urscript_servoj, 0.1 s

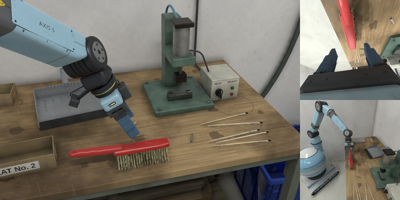R joints 76 38 -10 91 -22 37 68, 180 -775 924, -30 -31 -90, 71 -71 0, 72. Camera -240 -218 1424, 46 -72 -53, -85 -53 -2
servoj([1.3311, 0.6652, -0.1743, 1.5822, -0.3866, 0.6534, 1.1805])
rq_move(60)

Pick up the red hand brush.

servoj([1.3348, 0.6807, -0.1754, 1.5754, -0.3851, 0.6441, 1.1795])
